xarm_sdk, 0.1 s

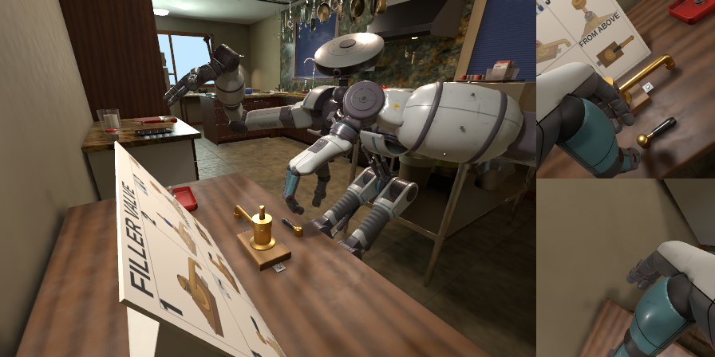R 751 -230 334, 62 69 -36, 54 -72 -44, 119, tips 21 -14 152, 30 130 154, 6 130 155. L 569 335 92, -2 -1 -100, -100 6 2, 32, tips 21 -32 153, 33 -84 155, 9 -84 154. Camera 886 757 375, -41 -82 -39, -89 45 -1
right.set_servo_cartesian([751.1, -230.2, 333.5, -129.4, -55.0, -8.0])
right.set_gripper_position(850)
right.move_thumb(21.3, -13.6, 151.9)
right.move_index(29.9, 129.6, 153.6)
right.move_middle(5.7, 130.3, 154.5)
left.set_servo_cartesian([569.2, 335.5, 91.6, 179.0, -0.7, -93.6])
left.set_gripper_position(228)
left.move_thumb(21.3, -31.8, 153.0)
left.move_index(33.5, -84.3, 154.7)
left.move_middle(9.1, -84.0, 154.2)

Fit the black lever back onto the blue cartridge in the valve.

right.set_servo_cartesian([751.6, -230.2, 333.2, -129.4, -55.0, -8.1])
right.move_thumb(21.2, -13.5, 151.9)
left.set_servo_cartesian([569.9, 334.8, 69.6, 179.6, 0.2, -79.6])
left.set_gripper_position(231)
left.move_thumb(21.4, -30.8, 153.2)
